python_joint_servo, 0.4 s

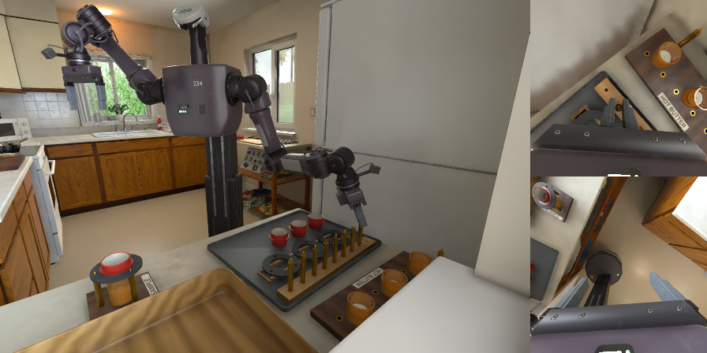R joints -9 139 37 122 -74 51 150, 374 -237 459, 0 0 -100, 0 -100 0, 110. L joints -12 15 45 100 19 -90 40, 265 642 105, -6 38 -92, 98 18 1, 12. Torso joints 818. Base. Camera 1059 557 452, -93 -27 -26, -27 96 -1
right.servo_j([-0.154, 2.431, 0.646, 2.126, -1.300, 0.889, 2.621])
right.gripper.move(0.110)
left.servo_j([-0.205, 0.262, 0.788, 1.753, 0.327, -1.574, 0.697])
left.gripper.move(0.012)
torso.move(0.818)
base.move(0.000, 0.000, 0.000)

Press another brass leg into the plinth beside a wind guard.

right.servo_j([-0.155, 2.432, 0.646, 2.125, -1.299, 0.888, 2.621])
left.servo_j([-0.080, 0.375, 0.841, 1.600, 0.282, -1.583, 0.639])
left.gripper.move(0.000)
